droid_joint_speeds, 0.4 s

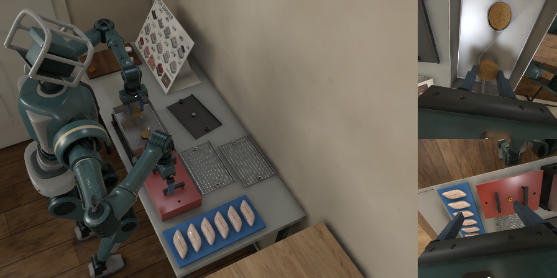R joints 51 102 -36 134 -73 96 -144, 270 -375 1030, 0 0 -100, 0 100 0, 110. L joints 87 31 -91 124 86 -89 3, 329 70 924, -1 0 -100, -100 0 1, 42. Torso joints 379. Base. Camera -24 -1195 2319, 31 55 -78, 89 -46 3

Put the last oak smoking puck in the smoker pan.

[0.00, 0.00, 0.00, 0.00, 0.00, 0.00, 0.00, 0.00, -0.05, -0.01, -0.05, -0.01, -0.09, 0.03, 0.00, 0.64, 0.000, 0.000, 0.000, 0.000]
